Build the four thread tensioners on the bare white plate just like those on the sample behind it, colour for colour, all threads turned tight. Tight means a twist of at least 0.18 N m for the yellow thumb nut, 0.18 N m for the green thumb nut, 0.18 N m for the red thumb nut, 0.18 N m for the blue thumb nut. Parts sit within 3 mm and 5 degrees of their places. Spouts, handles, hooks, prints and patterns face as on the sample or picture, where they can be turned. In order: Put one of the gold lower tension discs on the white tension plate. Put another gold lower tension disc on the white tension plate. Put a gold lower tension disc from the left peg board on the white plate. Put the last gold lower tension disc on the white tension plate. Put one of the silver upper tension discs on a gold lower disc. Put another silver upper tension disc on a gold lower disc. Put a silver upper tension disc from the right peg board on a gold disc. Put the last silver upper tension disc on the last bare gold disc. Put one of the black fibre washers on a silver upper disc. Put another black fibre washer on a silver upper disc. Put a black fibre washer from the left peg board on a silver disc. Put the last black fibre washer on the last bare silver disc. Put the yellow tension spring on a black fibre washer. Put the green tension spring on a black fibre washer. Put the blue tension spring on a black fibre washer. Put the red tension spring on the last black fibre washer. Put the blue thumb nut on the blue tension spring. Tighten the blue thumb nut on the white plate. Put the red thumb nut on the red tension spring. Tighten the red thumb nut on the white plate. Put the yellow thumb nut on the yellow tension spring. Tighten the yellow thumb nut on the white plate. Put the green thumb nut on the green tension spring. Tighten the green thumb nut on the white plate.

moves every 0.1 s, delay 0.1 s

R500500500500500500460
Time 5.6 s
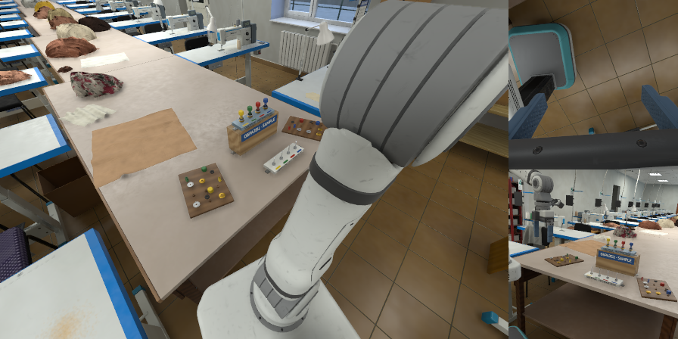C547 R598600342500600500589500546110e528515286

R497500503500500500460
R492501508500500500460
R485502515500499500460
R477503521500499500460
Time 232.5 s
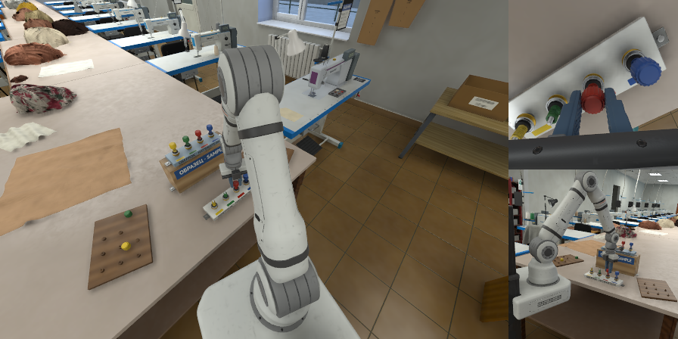C547 R481665383500600500599500510025e499531331

R500499502500556500500
R500499502500556500500
R500499502500556499500
R500499502500556499500
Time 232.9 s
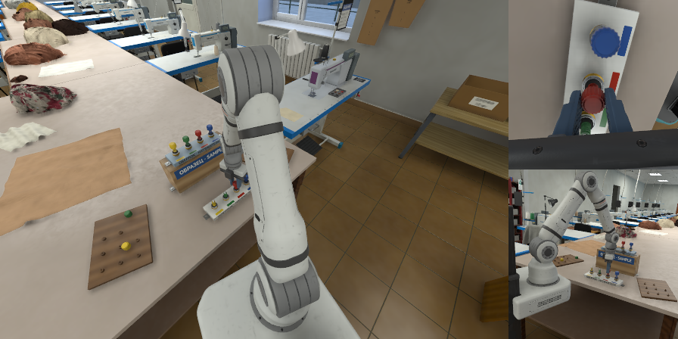C547 R481665383500600500574500433025e499531331

R501499502500556499500
R501499502500556500500
R501499501500556500500
R501499501500556500500
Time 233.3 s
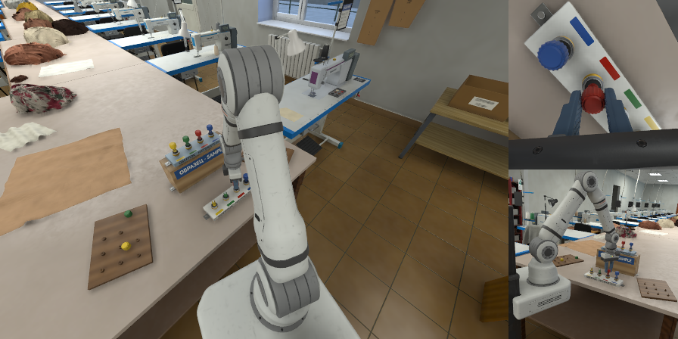C547 R481665383500600500510500401025e499531331

R501499501500556500500
R501499501500556499500
R501499501500552499510
R500499500500532500505
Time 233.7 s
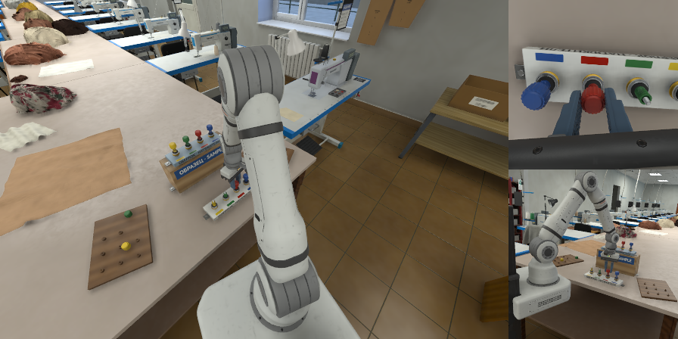C547 R481665383500600500426500433025e499532331

R500499500500512500500
hold
hold
hold
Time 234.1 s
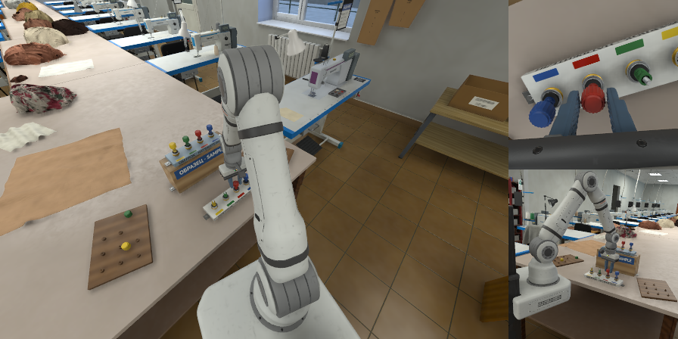C547 R481665383500600500414500449030e499531331

hold
hold
R500501500
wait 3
R501499500500476500500
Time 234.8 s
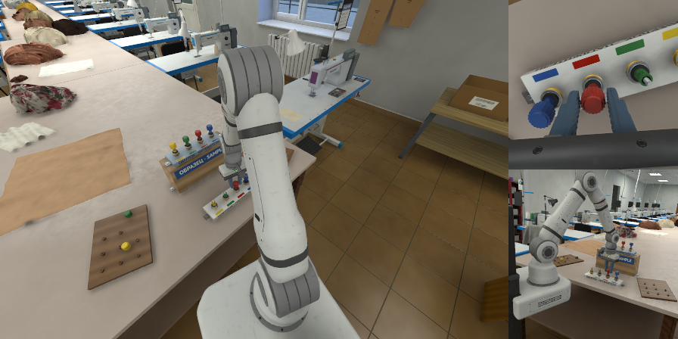C547 R481666383500600500414500448030e498532331

R501500500500453500500
R500500500500445500500
R500500500500444500500
R500499500500443500500
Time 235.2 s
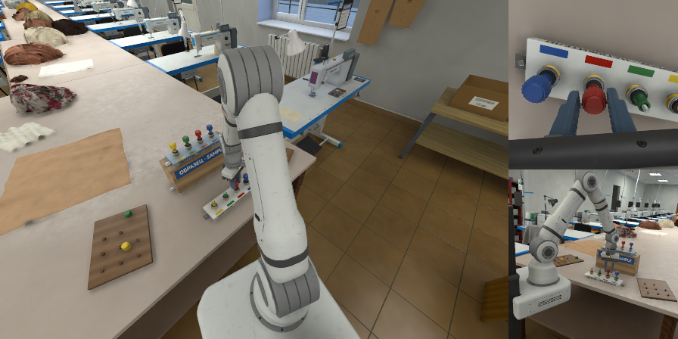C547 R481666383500600500473500404030e498532331

R500499499500443501500
R500500499500444501500
R500500500500444500500
R500500500500444500500
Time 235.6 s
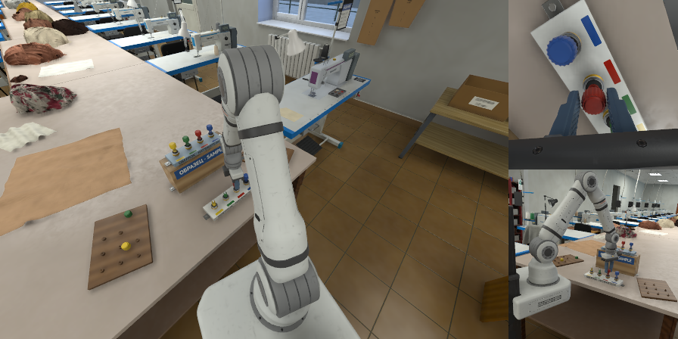C547 R481665383500600500555500416030e498531331

R500500500500443500500
R500500500500443500500
R500500500500444500500
R500500500500444500500
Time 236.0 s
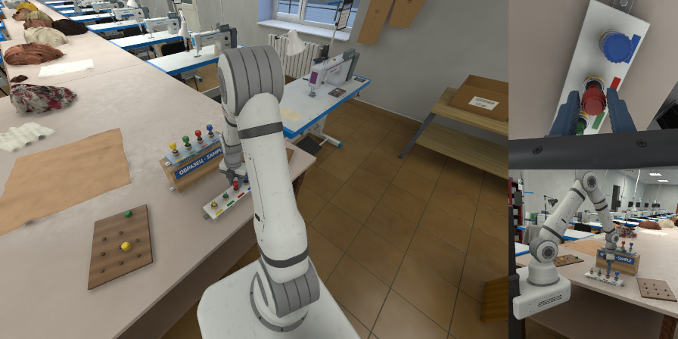C547 R481666383500600500597500475030e498531331

R500500500500444500500
R500499500500444500500
R500499500500443500500
R500500500500443500500
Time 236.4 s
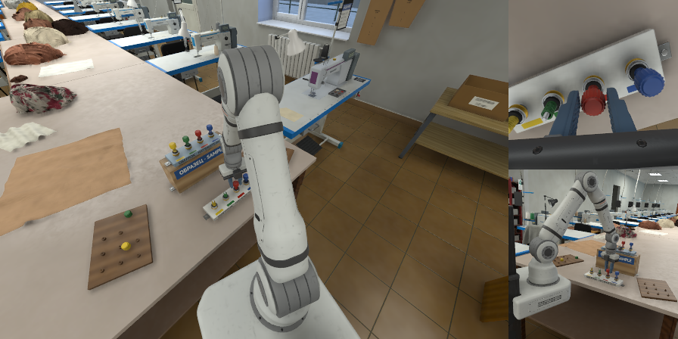C547 R481665383499600500577500564030e499531331

R500500500500444500500
R500500500500444500500
R500500500500444500500
R500500500500443500500
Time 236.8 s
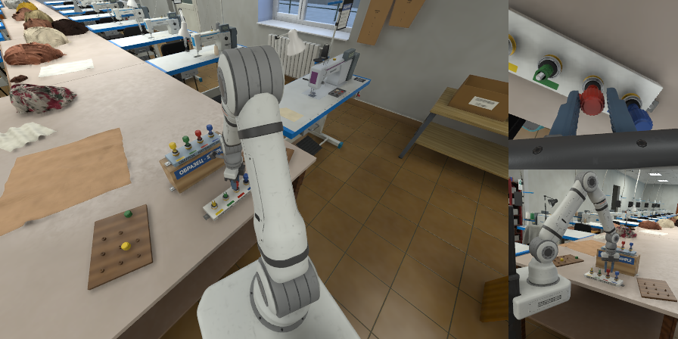C547 R481666383500600500514500599030e498532331

R500499500500443500500
R500499499500444500500
R500500500500447500500
R500500500500464500500
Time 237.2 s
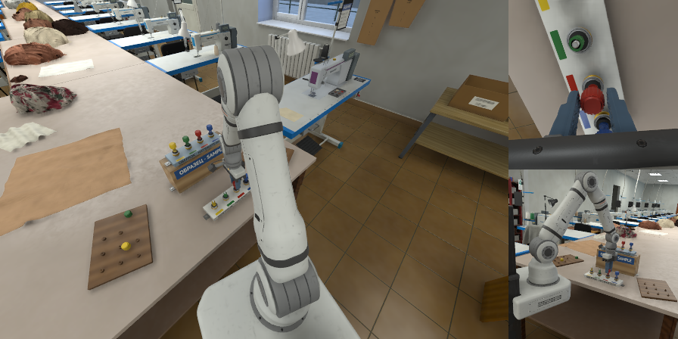C547 R481665383500600500435500576030e498532331

R500500500500483500484
hold
hold
hold
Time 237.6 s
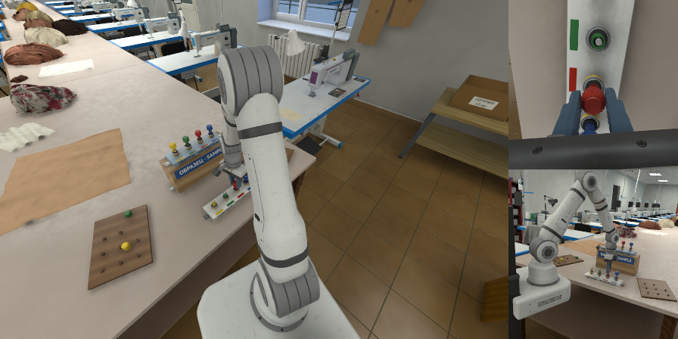C547 R481665383500600500419501558026e498532331

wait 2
R500500501501521500500
R500500501501543500500
R500500501501553500500
R500500501500555500500
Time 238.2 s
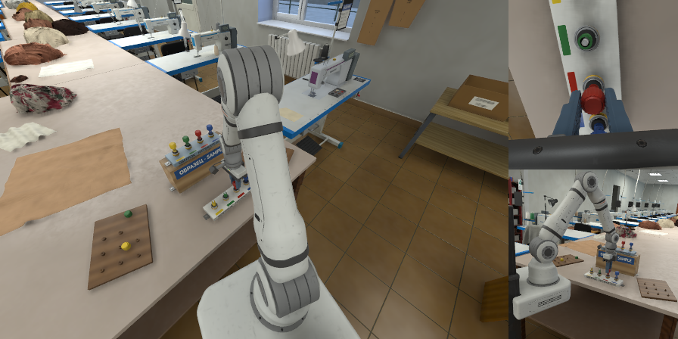C547 R481665383500600500449500586026e498532331

R500500501501556500500
R500500501501557500500
R500500501500556500500
R500500501500556500500
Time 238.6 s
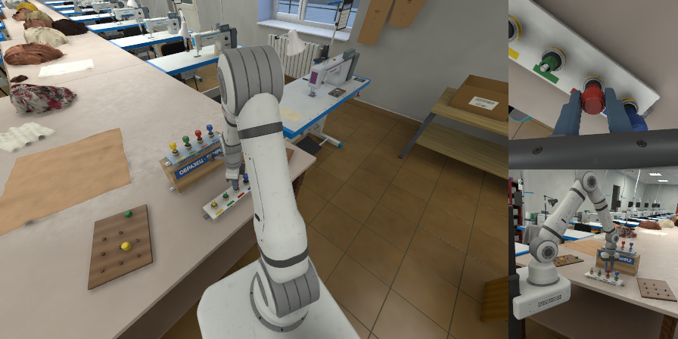C547 R481666383500600500529500596026e498532331

R500500501500556500500
R500500501500556499500
R500500501500556499500
R500500501501556499500
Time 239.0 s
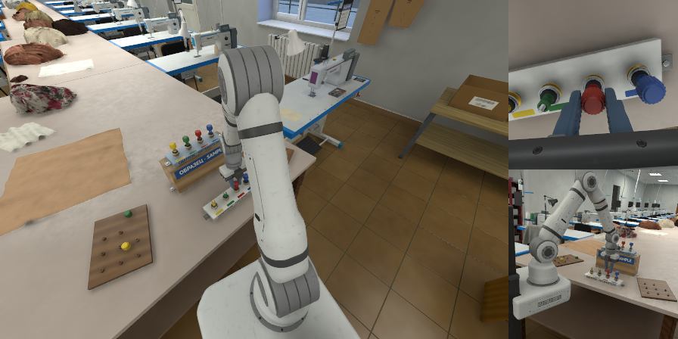C547 R481666383500600500586500552026e498532331

R500500501501556500500
R500500501501556500500
R500500501500556499500
R500500501500556499500
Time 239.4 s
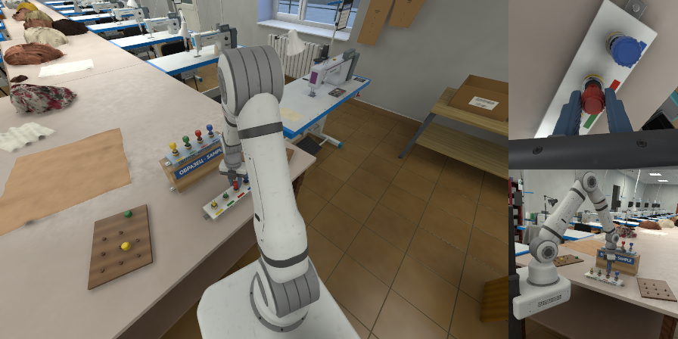C547 R481666383500600500592500461026e498532331

R500500501500556499500
R500500501500556499500
R500500501500555499500
R500500501500552499500
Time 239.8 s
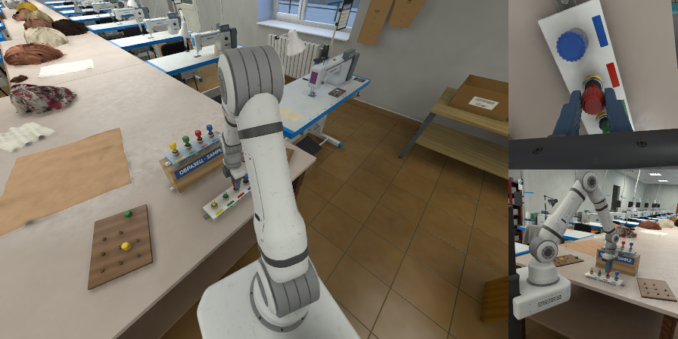C547 R481666383500600500533500406026e498532331

R500500501500544500500
R500500501500535500500
R500500501500527500500
R499500501500520500500
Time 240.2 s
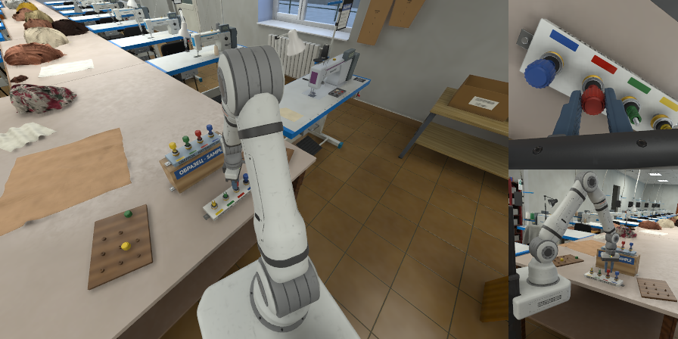C547 R481666383500600500479500402025e498532331

R499500501500512500500
hold
R500500501
hold
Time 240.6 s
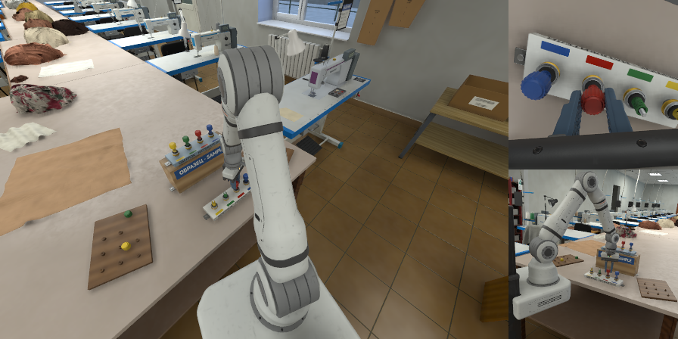C547 R481666383500600500461500408025e498532331

R500500501500501500510
R500500501500501500507
hold
hold
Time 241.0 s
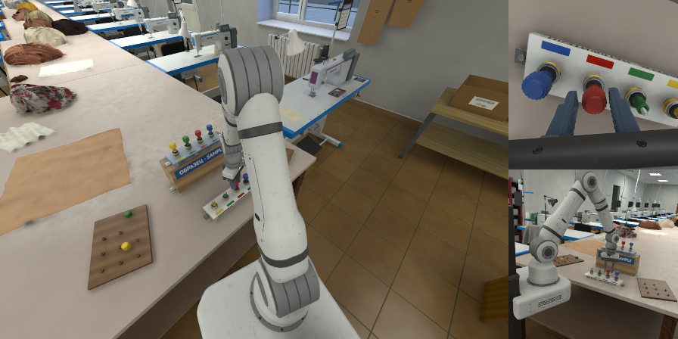C547 R481666383500600500460500408032e499532331

hold
hold
R500493500
R500485499500498500500
R498474498501491500500
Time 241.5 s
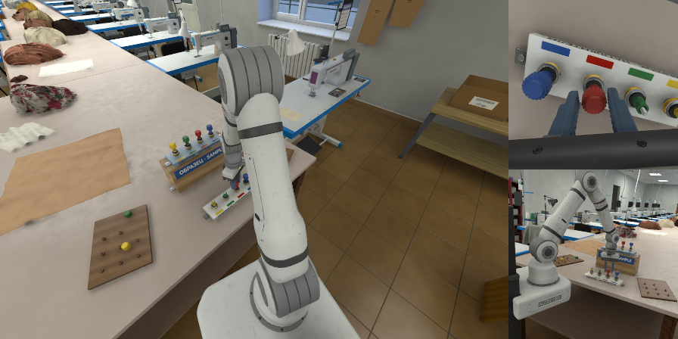C547 R481664383500600500460500408032e499530329

R494466496500483500500
R487459491500476500500
R479456486500471500500
R471459481500469500500
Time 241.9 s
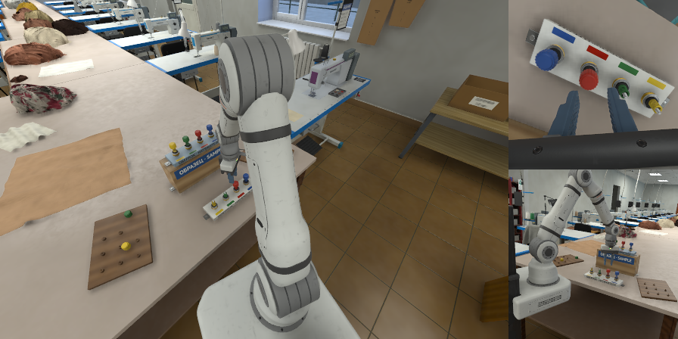C547 R478651381500600500482500402032e501525320

R466465478499470500500
R461472475499470500500
R458477473500469500500
R456482472500469500500
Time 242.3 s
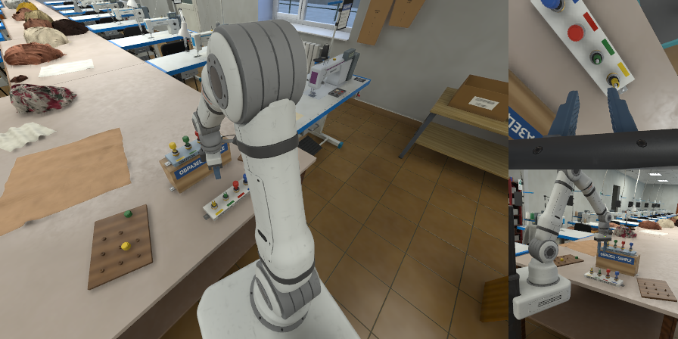C547 R461634371500600500534500406032e499520305

R456486471499470500500
R455491471499470500500
R454495471500470501500
R454499470499470501500
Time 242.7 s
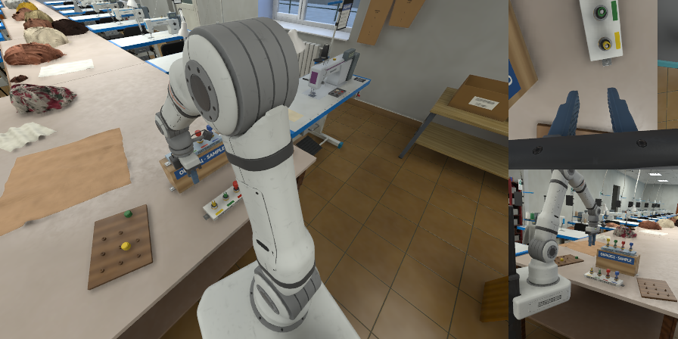C547 R441629358500600500572500431032e494520301

R454501470499469500500
R453505471500469500500
R453509471500470501500
R455512471499470501500
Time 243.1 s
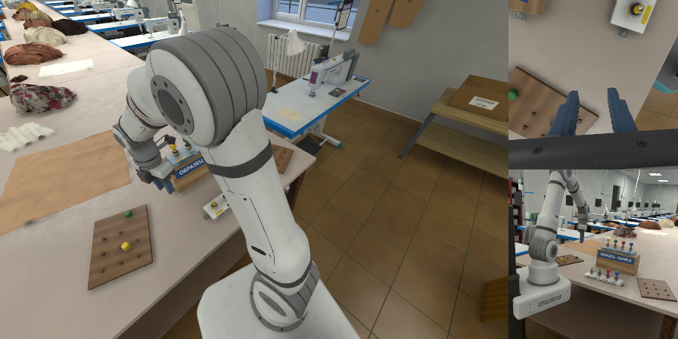C547 R421630346501600501596500470032e484522300

R456515472499470500500
R457520473500470500500
R458524473500470501500
R461528475499469501500
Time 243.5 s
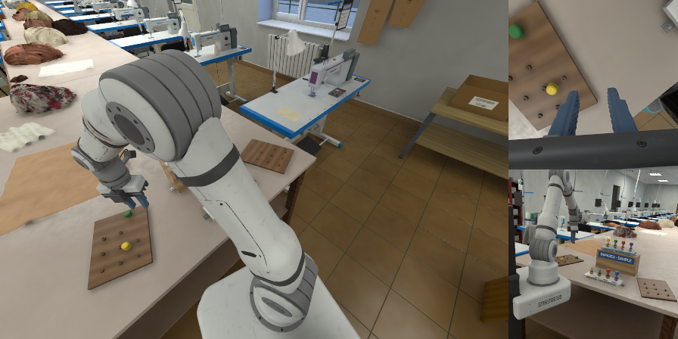C547 R404636335501600500599499510032e474527299

R463533477499469500500
R467539479500470500500
R472542482500470501500
R480542487499470501500
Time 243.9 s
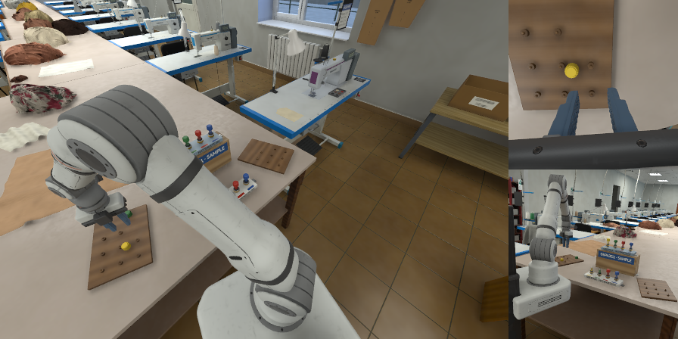C547 R388650325501600500584499553032e458536299

R486542492499470501500
R492536495500469501500
R497529497500470500500
R499519499500476500500
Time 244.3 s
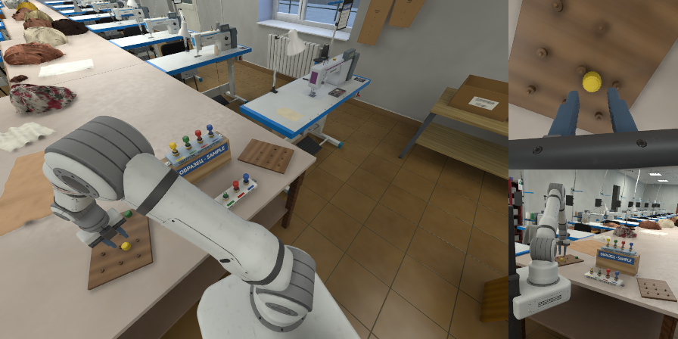C547 R381669321500600500547500588032e446548300

R499512500500483501500
R500506500500491501500
R501502500500497500500
hold
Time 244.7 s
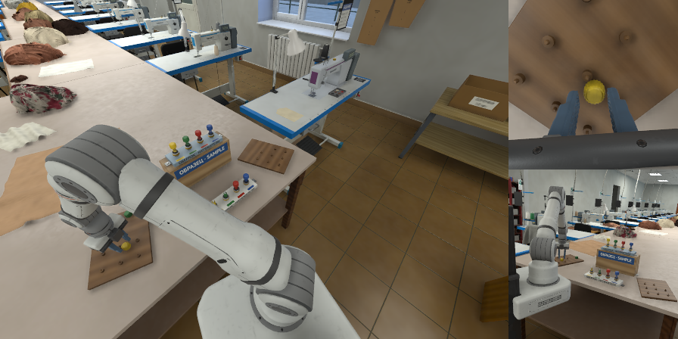C547 R381674320500600500527500596032e444550300

hold
R500505501
R500511501
R500512501
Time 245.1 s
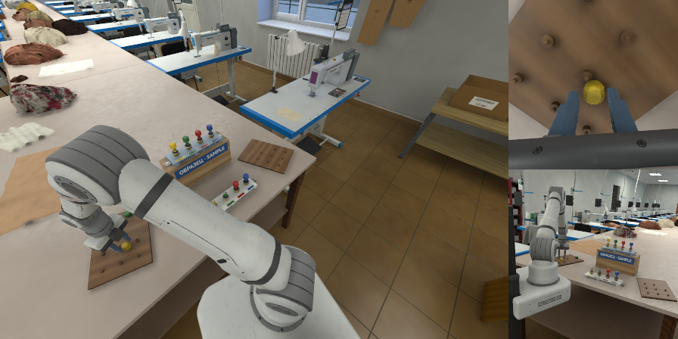C547 R381675321500600500527500596032e443551301

R500509500
R500505500
R500503500
hold
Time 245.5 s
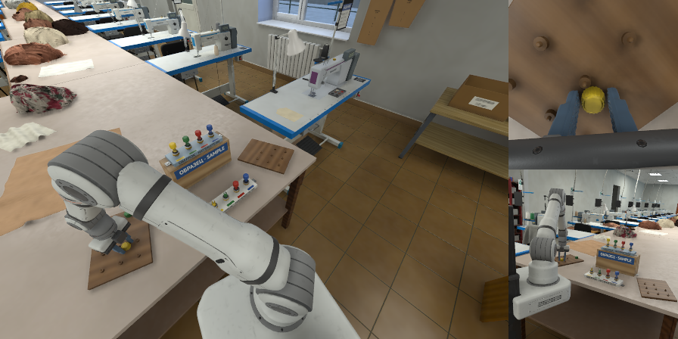C547 R381679321500600500527500596032e442553301

hold
R500500500500500500481
hold
hold
hold
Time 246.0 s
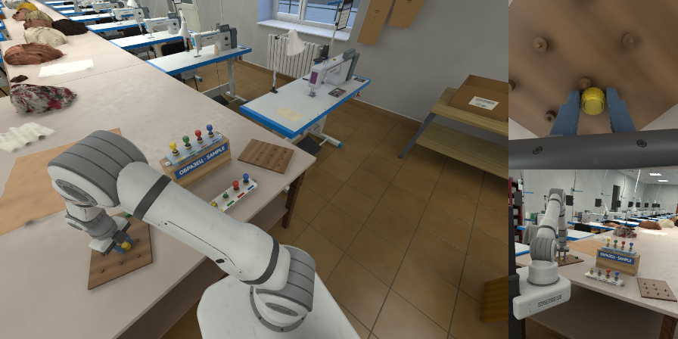C547 R381679321500600500527500596026e442553301

hold
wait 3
R501493500
R503486501
R510478505500502500500
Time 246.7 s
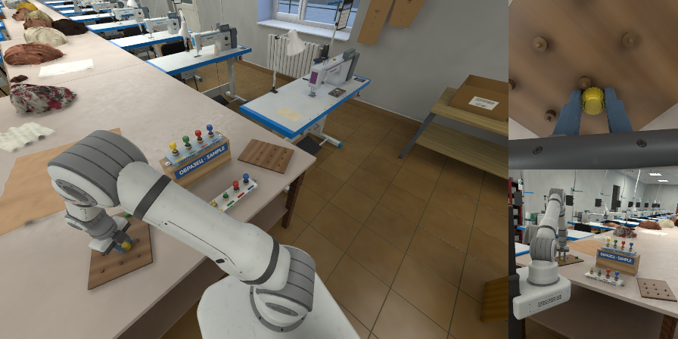C547 R381677321500600500527500596026e443551301

R520475510500504500500
R531475517500506500500
R539478521500507500500
R543482523500507499500
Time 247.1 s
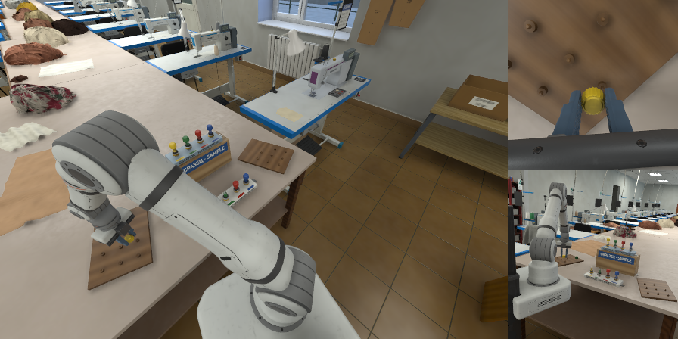C547 R391667326499600500533500594026e454541303

R545485524500508499500
R546489525500508499500
R547491525500508500500
R546493525500507500500
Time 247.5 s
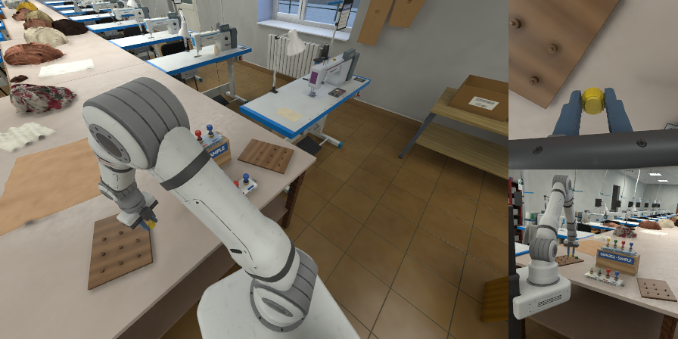C547 R408662335500600500543500590026e464534306

R546494525500507499500
R547495525500508499500
R547496525501508499500
R547498525501508500500
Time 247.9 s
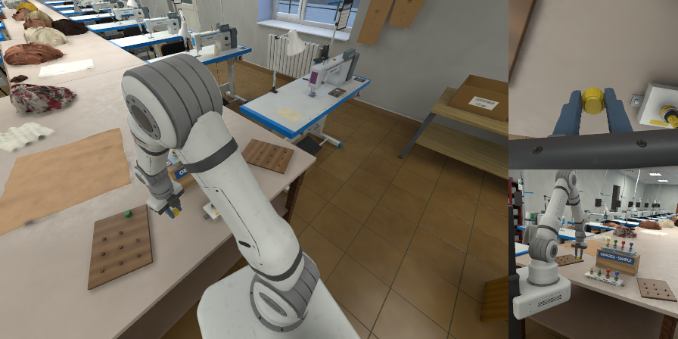C547 R431659347500600499554501584026e479528310

R546500525500507500500
R543501523500507499500
R537502520500508499500
R529504515500508499500
